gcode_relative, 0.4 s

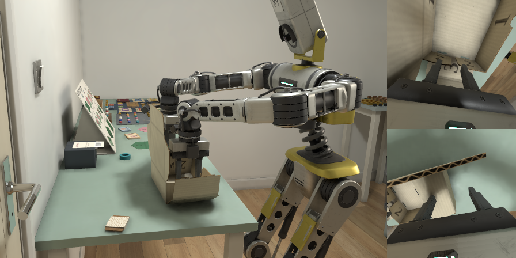R 504 -96 109, 1 0 -100, -2 -100 0, 79. L 499 136 77, 0 0 -100, -100 -1 0, 47. Base. Camera 799 1144 497, -29 -93 -25, -96 29 3

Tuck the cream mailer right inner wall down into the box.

T1 G91 G1 X0.3 Y13.4 Z-28.3 A0.0 B0.0 C0.0 S79.6
T2 G91 G1 X0.0 Y0.0 Z0.0 A0.0 B0.0 C0.0 S48.4
